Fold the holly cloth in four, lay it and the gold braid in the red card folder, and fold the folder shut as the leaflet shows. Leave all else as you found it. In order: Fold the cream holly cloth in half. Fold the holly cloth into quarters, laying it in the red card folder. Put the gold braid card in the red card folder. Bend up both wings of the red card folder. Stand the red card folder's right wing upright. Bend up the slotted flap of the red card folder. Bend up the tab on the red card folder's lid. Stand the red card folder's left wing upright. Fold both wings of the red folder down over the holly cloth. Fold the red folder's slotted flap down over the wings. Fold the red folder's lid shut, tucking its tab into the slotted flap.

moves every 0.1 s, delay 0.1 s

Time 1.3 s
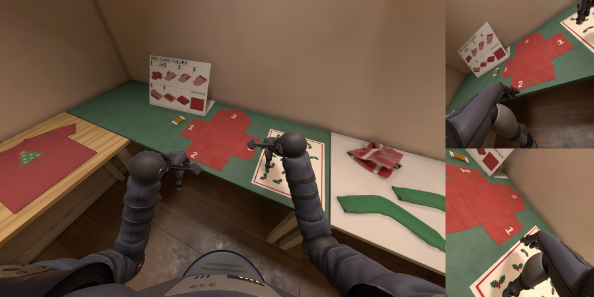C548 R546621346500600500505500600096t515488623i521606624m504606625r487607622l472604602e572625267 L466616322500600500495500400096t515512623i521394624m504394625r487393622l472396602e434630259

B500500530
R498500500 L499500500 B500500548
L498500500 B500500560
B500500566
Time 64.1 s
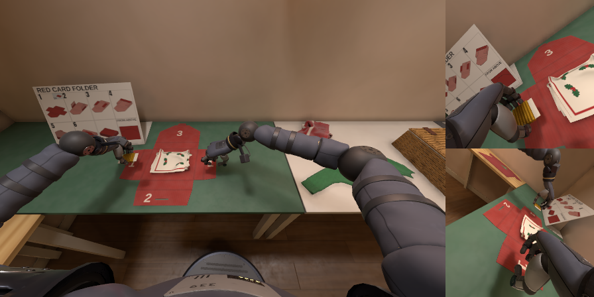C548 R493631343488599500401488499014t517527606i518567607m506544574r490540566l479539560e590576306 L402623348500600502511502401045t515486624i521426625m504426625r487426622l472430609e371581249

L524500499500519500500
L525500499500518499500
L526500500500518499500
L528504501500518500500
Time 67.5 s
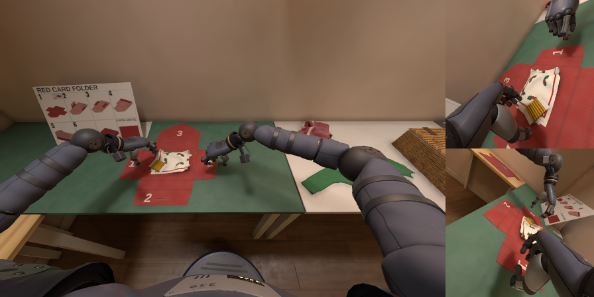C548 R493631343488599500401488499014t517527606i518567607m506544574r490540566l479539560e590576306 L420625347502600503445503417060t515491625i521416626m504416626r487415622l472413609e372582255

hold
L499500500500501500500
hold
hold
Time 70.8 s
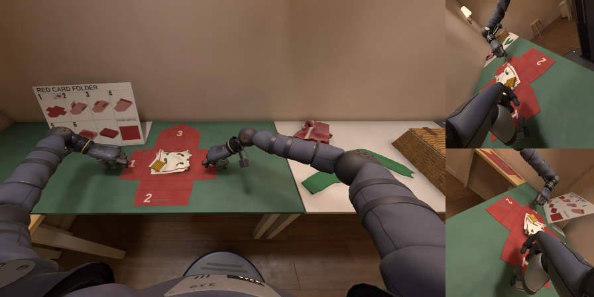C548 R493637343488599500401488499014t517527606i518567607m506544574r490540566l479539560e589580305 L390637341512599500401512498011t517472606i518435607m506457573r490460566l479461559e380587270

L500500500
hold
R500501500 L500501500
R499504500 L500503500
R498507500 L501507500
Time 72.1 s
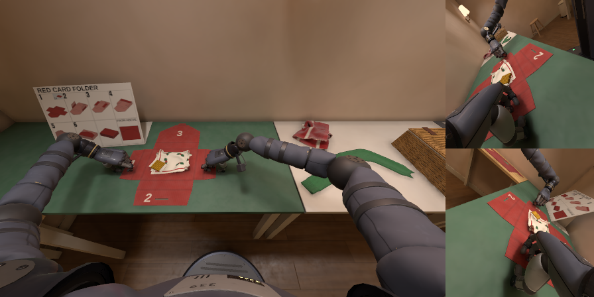C548 R491644343488599500401488499014t517527605i518567607m506544574r490540566l479539560e585584305 L391644342512599500401512498013t517473606i518433608m506456574r490460566l479461559e382590272

R495498500 L504498500
R496494500t500501501 L503495500t500499499
R496491499 L503491500
R496487499t500503499 L504488500t500497498
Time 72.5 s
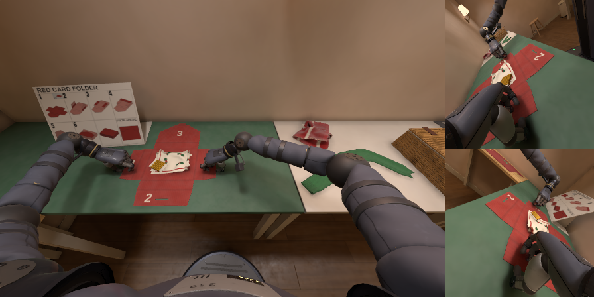C548 R490643343488599500401488499016t518525608i518567607m506544574r490540566l479539560e585582305 L392643342512599500401512498016t518475608i518433608m506456574r490460566l479461559e382590271

R495485499 L506486500t499497498
R493484500t500505497 L508485500
R490484500 L510485500t499496498
R487485499t499507496 L513487500t499495497
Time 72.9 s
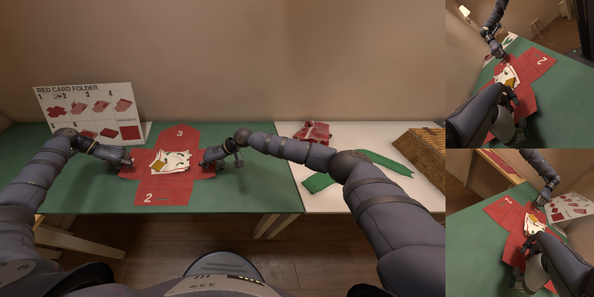C548 R489638343488599500401488499017t518523608i518567607m506544574r490540566l479539560e585580306 L393638342512599500401512498016t518476607i518433608m506456574r490460566l479461559e380589270

R485488499 L515490500e497496497
R484491499t499507497 L515492500t500495498
R485494500 L515494500t500496499
R486495500t500500501 L514495500t500500501
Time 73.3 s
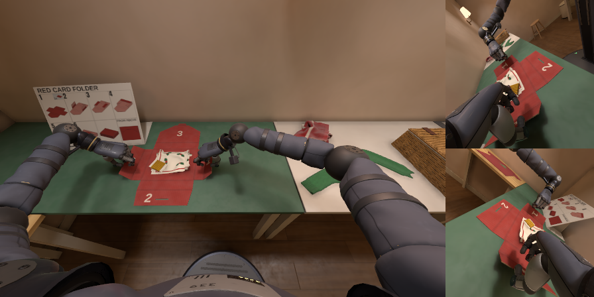C548 R483633343488599500401488499012t517529605i518567607m506544574r490540566l479539560e581578308 L398633342512599500401512498012t517472605i518433608m506456574r490460566l479461559e379587269

R488496500t501497502 L513496500t500502502
R490498500 L510499499
R498503500t500498501 L502503499t500502501
R505506500e505500499 L495506500
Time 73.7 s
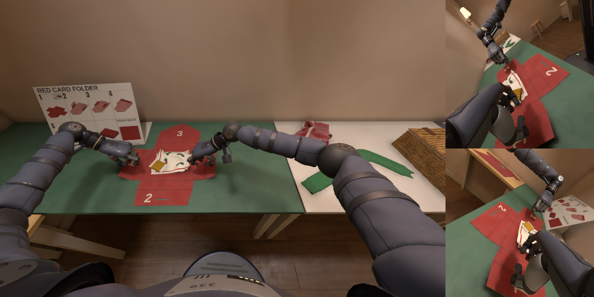C548 R478632343488599499401488499012t518528606i518567607m506544574r490540566l479539560e577577309 L404632342512599500401512498012t517472606i518433608m506456574r490460566l479461559e379588268

R510508499 L491507500
R511507500 L490507500
R510506500 L490507500
R508506500 L492507500
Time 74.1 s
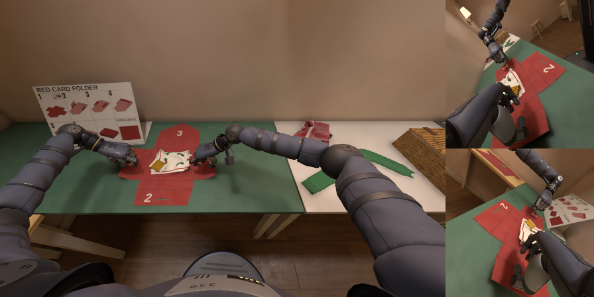C548 R481634343488599500401488499013t517527606i518567607m506544574r490540566l479539560e580578309 L400634342513599500401513498013t517473607i518433608m506456574r490460566l479461559e379588268

R505504500
L499501500
hold
hold
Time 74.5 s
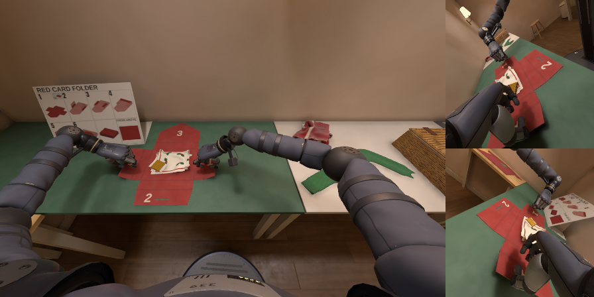C548 R483636343488599500401488499013t517527606i518567607m506544574r490540566l479539560e581579308 L398636342513599500401513498014t517473607i518433608m506456574r490460566l479461559e380589269

R508500500 L493500500
R516502500 L485501500
R520507500 L482506499
R518511500 L483511499
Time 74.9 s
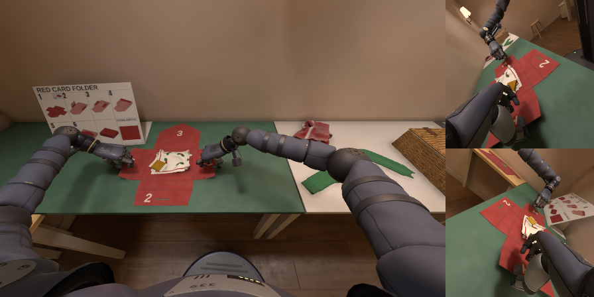C548 R488637343488599500401488499013t517527606i518567607m506544574r490540566l479539560e584579307 L394637342513599500401513498014t517473607i518433608m506456574r490460566l479461559e380588269

R509514500 L492514500
R498513500 L502513500
R493506500 L507506500
R493499500 L507499500
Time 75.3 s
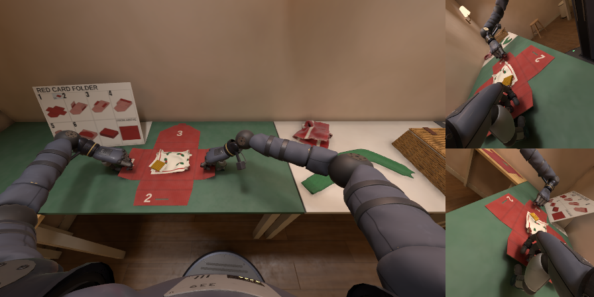C548 R490642343488599499401488499013t517527606i518567607m506544574r490540566l479539560e586582305 L392642341513599500401513498014t517473607i518433608m506456574r490460566l479461559e381589271

R494493500 L506493500
R494490499e497492504 L507490500
R492489499e496491505 L508488500
R491489500 L509488500
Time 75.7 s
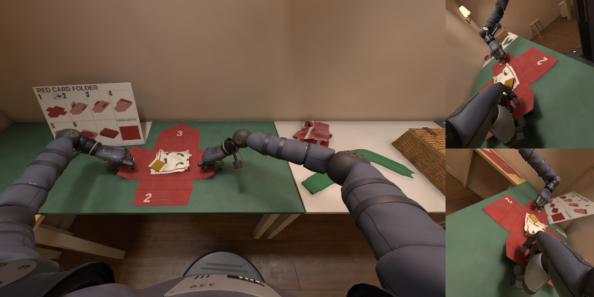C548 R487639343488599500401488499013t517527607i518567607m506544574r490540566l479539560e584581306 L395639342512599500401512498014t517473607i518433608m506456574r490460566l479461559e381589270

R489490500 L510490500t501500499
R488490500 L512491500
R487492500 L514493500
R487494500 L514494499
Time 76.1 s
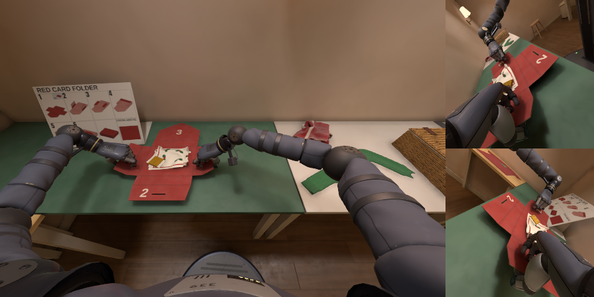C548 R483635343488599500401488499013t517527607i518567607m506544574r490540566l479539560e581578308 L400635342512599500401512498014t518474606i518433608m506456574r490460566l479461559e380589268

R487496500 L513496500t500499500
R488498499 L512498500
R494499499 L507499500
R501500500t500500499 L500500500t499499500
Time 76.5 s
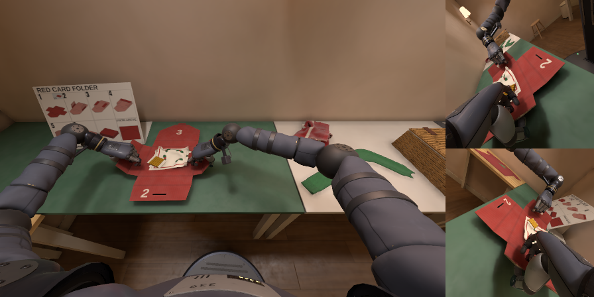C548 R478634343488599499401488499014t517526607i518567607m506544574r490540566l479539560e577578309 L405634342512599500401512498014t518474606i518433608m506456574r490460566l479461559e380589268

R508501500 L493501500
R512504500 L489503500
R514506500 L487505500t500499500
R512507500t500501500 L488507500
